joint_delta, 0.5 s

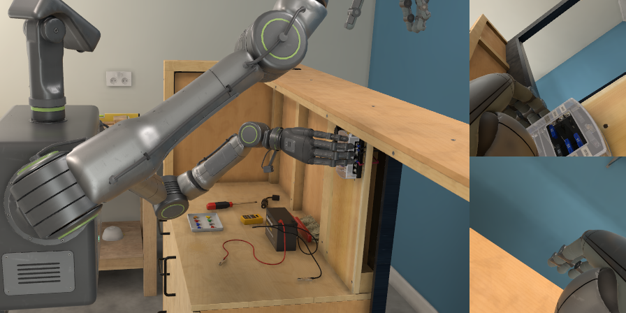R joints 121 9 36 14 -116 25, 707 21 729, 0 0 -100, 100 0 0, 114, tips 18 -13 147, 25 124 148, 5 125 149, -15 125 145, -33 123 122. L joints 32 41 109 71 -46 -101, 761 303 382, 100 -6 -3, 6 100 1, 78, tips 20 -9 148, 25 -105 149, 5 -105 149, -15 -104 144, -33 -102 130. Torso joints 744. Camera 184 -1110 759, 19 95 -25, 98 -19 3

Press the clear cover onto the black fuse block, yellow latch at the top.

R502500488500509498500 L516474503408472566485t500465495i500518499m500510499r500506500
